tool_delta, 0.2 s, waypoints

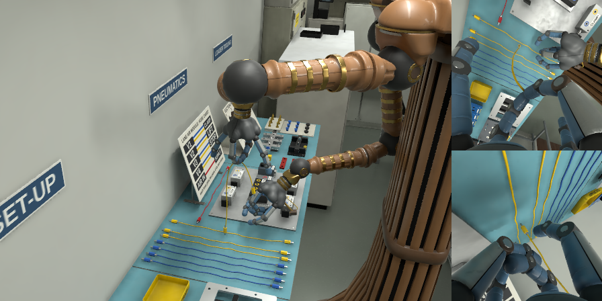R 116 984 1397, -70 67 -24, -63 -74 -22, 0, tips 0 20 144, 30 0 179, 0 -23 112, -30 0 179. L 69 714 1355, 0 100 0, 53 0 85, 0, tips 0 7 164, 115 0 177, 0 -7 163, -116 0 177. Base. Camera 1071, 1 44 90, 100 -2 0

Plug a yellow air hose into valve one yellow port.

R500501499500500500500t500514478i500500500m500497503r500500500 L500500500500500500501t500479480i500500500m500530468r500500500 B500500500
